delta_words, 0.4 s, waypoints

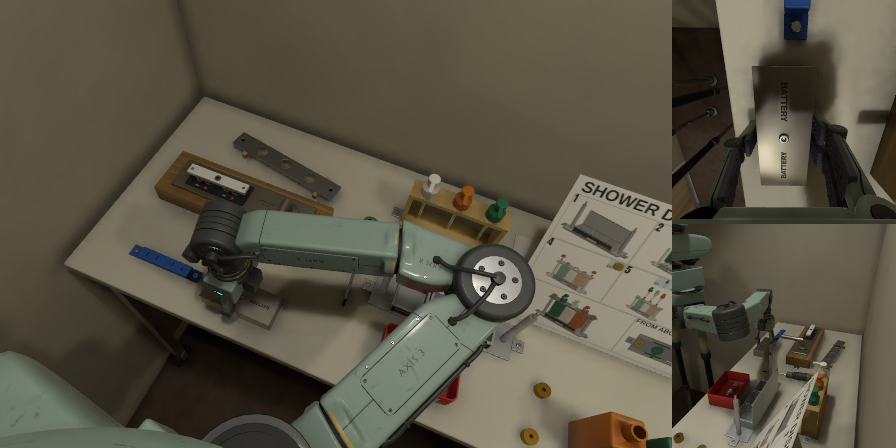R -123 774 301, 0 100 0, 37 0 93, 58. Base. Camera 797, 6 85 52, 100 -7 0

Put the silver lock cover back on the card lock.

R right 0 close 10
